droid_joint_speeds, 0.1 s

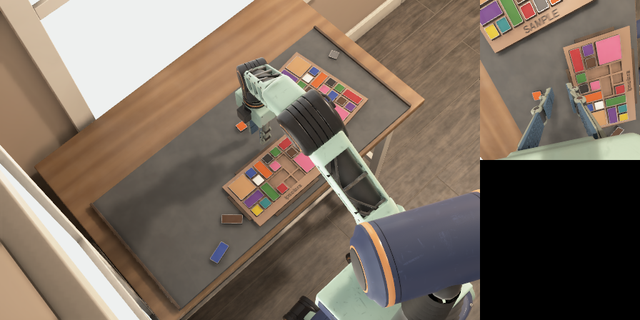R joints -12 37 -24 102 20 45 71, 526 -48 63, 0 0 -100, -100 4 0, 32. Torso joints 324. Base. Camera -90 438 1547, 36 -24 -90, -66 -75 -7

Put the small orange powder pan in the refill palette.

[0.03, 0.39, 0.00, -0.69, 0.04, 0.32, 0.24, 0.77, 0.000, 0.000, 0.000, 0.00]
